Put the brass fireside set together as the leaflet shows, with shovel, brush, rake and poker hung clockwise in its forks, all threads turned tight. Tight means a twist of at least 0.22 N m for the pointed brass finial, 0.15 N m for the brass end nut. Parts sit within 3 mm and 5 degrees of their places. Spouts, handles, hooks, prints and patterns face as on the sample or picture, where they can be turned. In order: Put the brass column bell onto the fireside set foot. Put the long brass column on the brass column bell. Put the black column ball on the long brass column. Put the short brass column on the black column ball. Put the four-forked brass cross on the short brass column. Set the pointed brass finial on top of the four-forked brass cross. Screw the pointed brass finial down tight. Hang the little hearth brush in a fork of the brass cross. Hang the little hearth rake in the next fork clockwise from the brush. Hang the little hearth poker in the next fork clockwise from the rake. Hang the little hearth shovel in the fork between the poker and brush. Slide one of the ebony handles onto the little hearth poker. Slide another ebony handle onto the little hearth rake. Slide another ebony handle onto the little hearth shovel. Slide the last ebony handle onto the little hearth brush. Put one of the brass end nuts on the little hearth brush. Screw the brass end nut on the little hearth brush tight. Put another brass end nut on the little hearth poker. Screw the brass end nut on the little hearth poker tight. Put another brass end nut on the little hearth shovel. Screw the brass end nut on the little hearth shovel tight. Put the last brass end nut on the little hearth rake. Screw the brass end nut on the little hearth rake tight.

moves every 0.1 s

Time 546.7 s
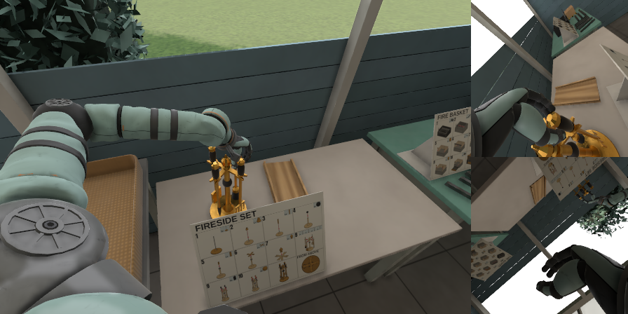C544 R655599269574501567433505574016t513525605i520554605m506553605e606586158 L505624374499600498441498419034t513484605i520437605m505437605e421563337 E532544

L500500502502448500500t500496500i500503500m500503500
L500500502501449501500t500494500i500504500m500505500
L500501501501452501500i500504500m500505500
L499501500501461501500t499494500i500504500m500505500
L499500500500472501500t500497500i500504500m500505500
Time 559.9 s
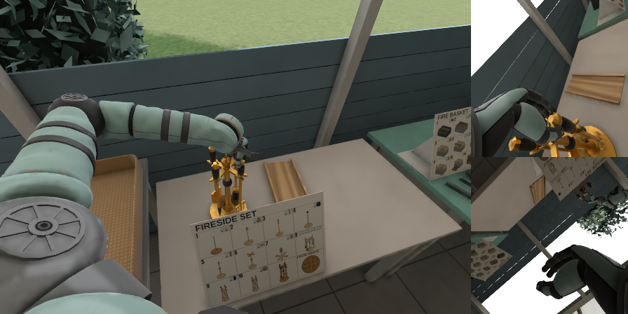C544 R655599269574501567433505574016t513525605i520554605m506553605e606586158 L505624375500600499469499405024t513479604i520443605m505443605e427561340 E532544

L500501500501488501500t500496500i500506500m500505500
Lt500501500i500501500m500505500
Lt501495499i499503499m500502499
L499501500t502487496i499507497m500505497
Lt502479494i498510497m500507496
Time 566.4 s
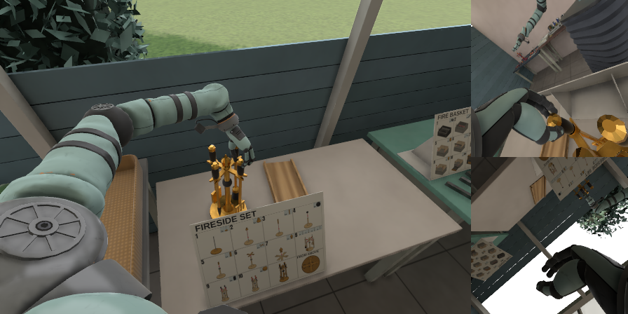C544 R654599269574502567433505574016t513525605i520554605m506553605e606586158 L504624374500600499416500555023t513479604i521445606m505443605e436567341 E532544

L499501499500457500500t500505500m500495500
L499500499500451500500t500503500i499495499
L499501500500449501500
L499501499500452500500
L500500498501456499500
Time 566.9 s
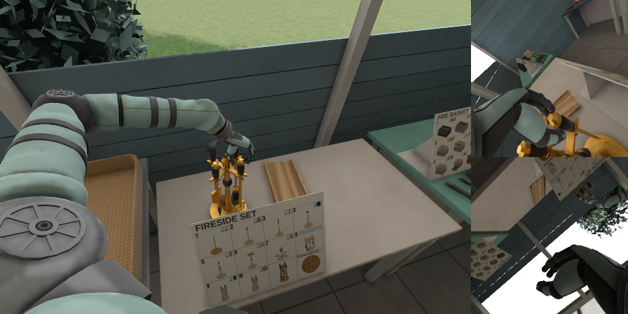C544 R655598269574501567433505574016t513525605i520554605m506553605e606586158 L504624375498600499402498479034t513484604i520437605m505438605e422557338 E532544

L501500499500457499500
L501500500500455500500
L500501501501452500500t500495500i500503500m500503500
L499500502501450500500t500494500i500504500m500504500
L499500501501452500500m500504500e526507510
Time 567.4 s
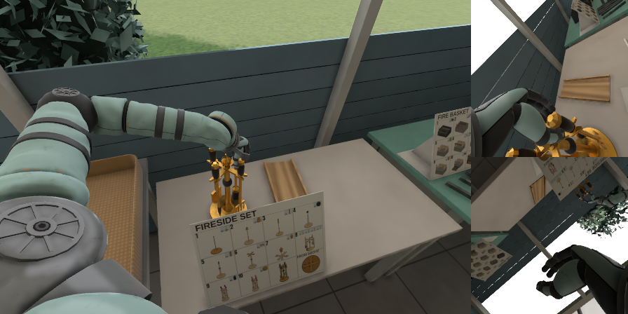C544 R655598269574501567433505574016t513525605i520554605m506553605e606586158 L504624374500600498460499408028t513481604i520439605m505440605e425558339 E532544

L500500501501461501500t500495500i500504500m500504500
L500500500501473501500t500496500i500504500m500504500
L499501500500486501500t500501500i500504500m500504500
Li500504500m500504500
Li500504500m500505500
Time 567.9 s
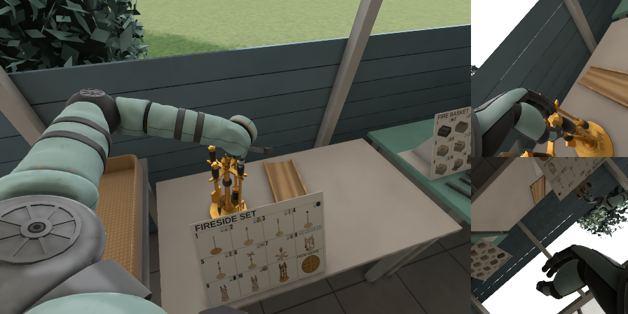C544 R654598269574502567433505574016t513525605i520554605m506553605e606586158 L504624375500600499502499400021t512479605i520445605m505445605e433560342 E532544

Li500504500m500505500
L500501499500504500500t501493498i500501499m500501499
L500501499501513500500t501484496i499504499m500503498
L499501499501524500500t502477493i499507497m500507496
L499501499500537500500t501481494
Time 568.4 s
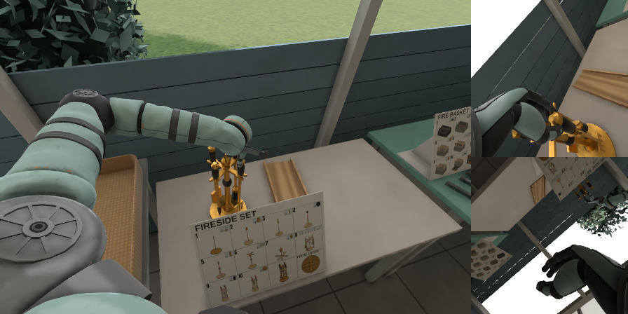C544 R654599269574502567433505574016t513525605i520554605m506553605e606586158 L505624375500600500488500401017t513476604i520446605m505447605e429559340 E532544

L499501500500547500500t501484495i498509497
L499502500499550500500t501483494i498510497
L499502500499548500500
L499501500500544499500m499508497
L499501500500541499500
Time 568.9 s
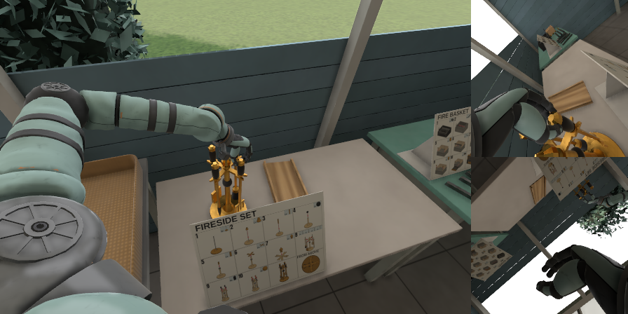C544 R655598269574501567433505574016t513525605i520554605m506553605e606586158 L504624374499600500417499444016t513475604i520445605m506447604e421554337 E532544

L499501501500543500500e504515501
L500501500500548500500
L500501499499551499500
L500501499499551499500t500484495
L500500499500544499500t500492498i499505499m500504499
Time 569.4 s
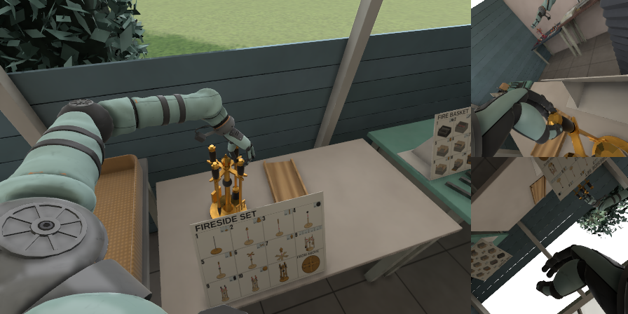C544 R655598269574502567433505574016t513525605i520554605m506553605e606586158 L505624375500600500407500536016t513475604i520445605m505448605e430565340 E532544

L500500499501534500500t500501500i500499500m500499500
L499501499501521501500
Lt500501500i500498500m500498500
L499501499500495501500t500502500i500498500m500498500
L499501499500482500500t500503500i500497500m500497500
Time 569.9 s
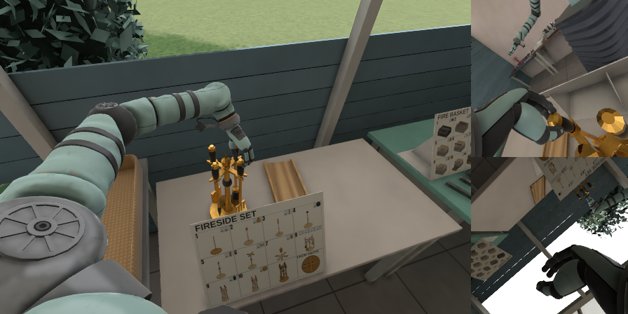C544 R654599269574502567433505574016t513525605i520554605m506553605e606586158 L505624375500600500422500562021t513478604i520443605m505445605e438567342 E532544

L499501499500468500500t500506500i500495500m500492500e471490493
L499500499500455500500
L498501499500450500500
L499501499501450500500t499502500m501499500
L500500499501452499500
